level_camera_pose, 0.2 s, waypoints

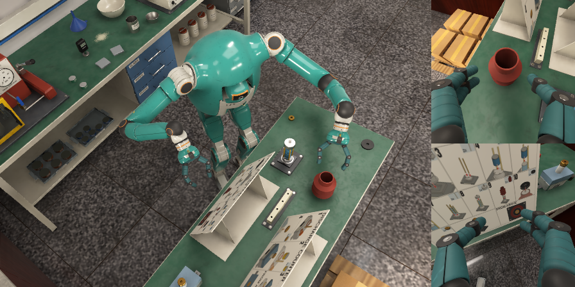R -167 1336 752, 40 65 -64, -84 -1 -54, 59, tips 0 -39 145, 12 38 147, -12 37 146. L 383 1374 824, -23 72 -66, -94 1 34, 84, tips 0 51 145, 12 -50 146, -12 -50 147. Base. Camera 1531, -7 82 57, 100 8 0
R458834438540565436416499446059t500500500i500500500m500500500 L596843456477572434406501534084t500500500i500500500m500500500 B500500500

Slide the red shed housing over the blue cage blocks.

R458834438540565436416499446060m500501500 L594846452477570433406501534078t500495500i500503500m500501500
